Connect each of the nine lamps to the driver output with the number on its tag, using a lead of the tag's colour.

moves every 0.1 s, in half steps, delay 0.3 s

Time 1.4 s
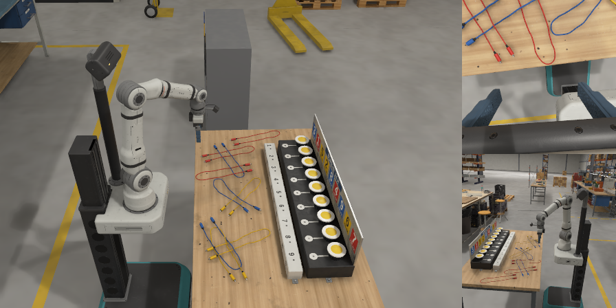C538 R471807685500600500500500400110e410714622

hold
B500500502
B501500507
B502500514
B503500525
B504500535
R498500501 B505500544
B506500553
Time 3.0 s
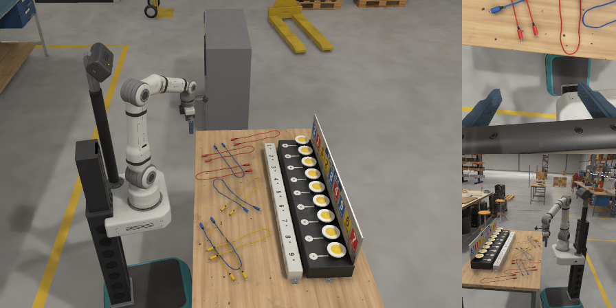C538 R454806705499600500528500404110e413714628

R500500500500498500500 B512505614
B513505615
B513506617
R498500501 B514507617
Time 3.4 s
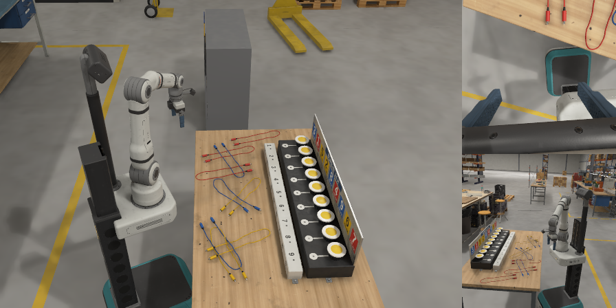C538 R437807718499600500549500413110e414714633

B512506615
B511505614
B513509611
B514511605
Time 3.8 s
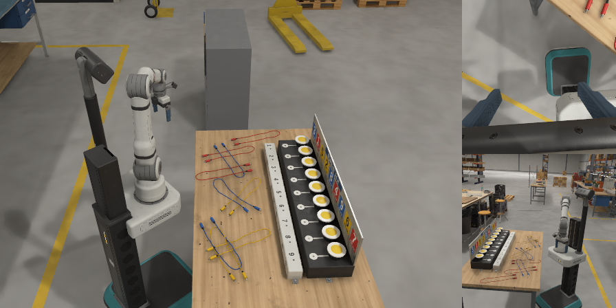C538 R413807728499600499571500429110e414714640

B511506597
B511507597
B515513586
R493510521 B512508574
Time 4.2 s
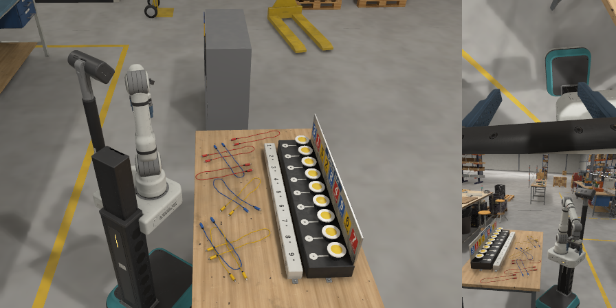C538 R386807730500600499588500452110e411714645

B509504570
B511507573
B510509569
B506504561
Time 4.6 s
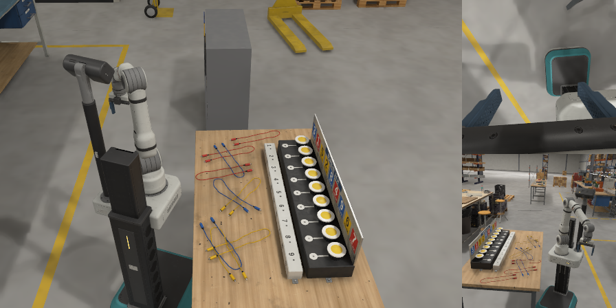C538 R365806726499600500596501473110e408714651

R511492489501502502500 B505505561
B506509553
B504507546
B502506541
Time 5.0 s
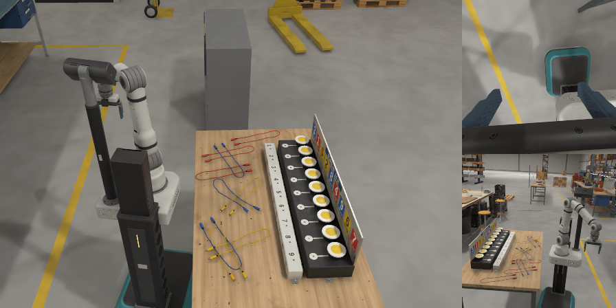C538 R349805721499600500600501490110e404714655

R508494491 B502507535
R496504505 B500508528
B499507524
B499508517
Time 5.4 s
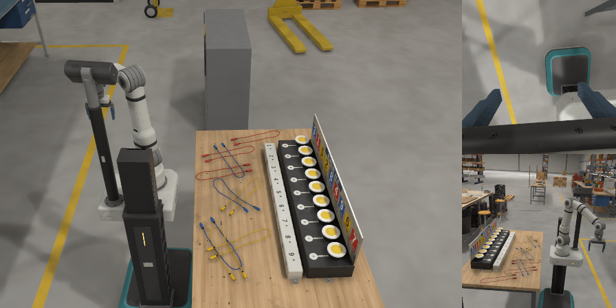C538 R341806718499600500600501499110e403714657

hold
R498502504
hold
hold
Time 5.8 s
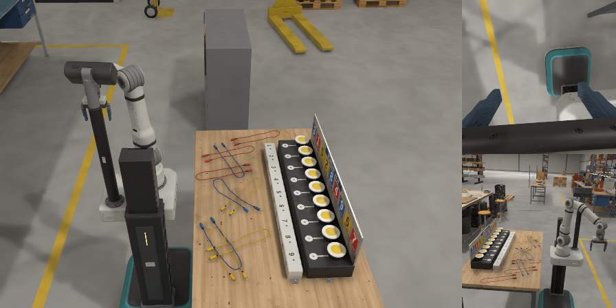C538 R337807716500600500600500503110e402714657

hold
hold
hold
hold
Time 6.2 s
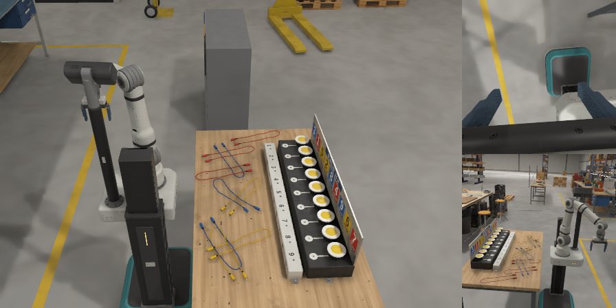C538 R337806716500600499600500503110e402714657

hold
hold
B499500500
B495500500
B486500500
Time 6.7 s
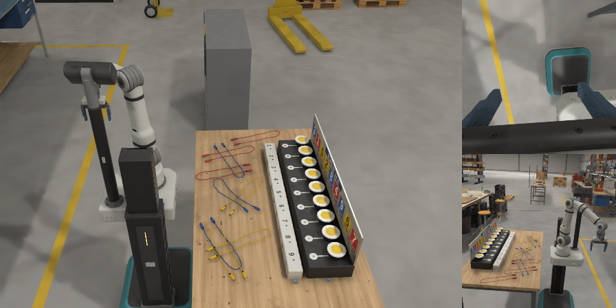C538 R337806716500600499600500503110e402714657

B476500500
B466500501
B458500502
B453499502
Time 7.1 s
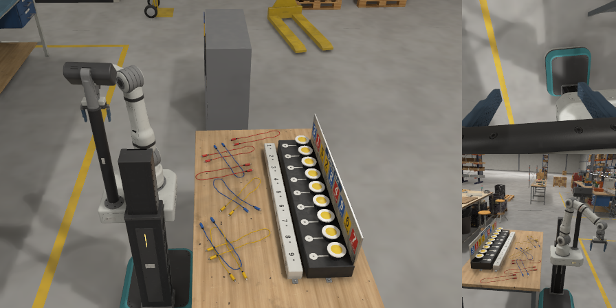C538 R337807713500600499600500503110e402714654

B450499502
B449499502
B450499502
B453499502
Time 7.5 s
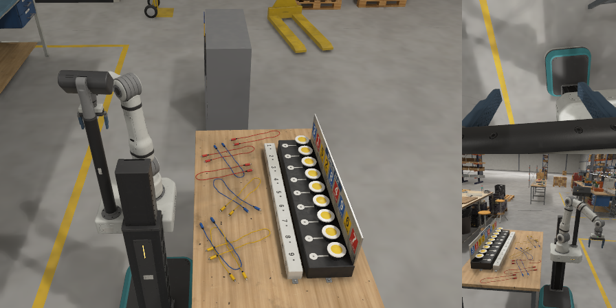C538 R338807692500600499600500503110e402714633

B459499502
B467499502
B477499502
B487499502
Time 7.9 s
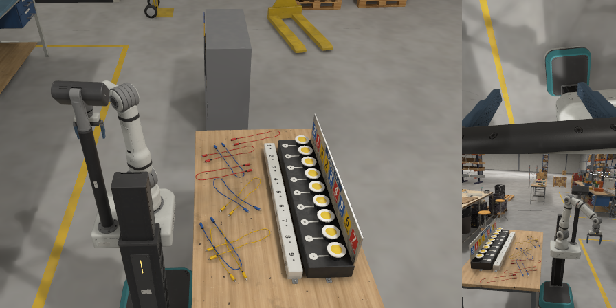C538 R338806674500600500600500503110e403714617

hold
hold
hold
hold
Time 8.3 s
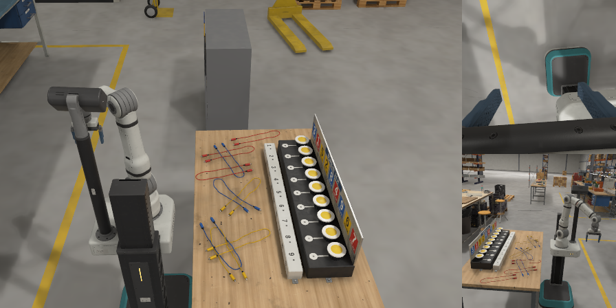C538 R339806666500600500600500503110e403714607

R534504502487492500460 B500500500
R570510506476486498460
R603514509472482496460
R619516509474480495460
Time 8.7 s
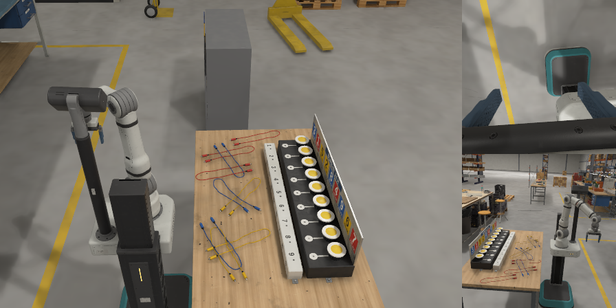C538 R339807666500600499600500504110e403714607

R627518508476478496460
R631520510479476496460
R634520510481476495460
R635522512484474492466
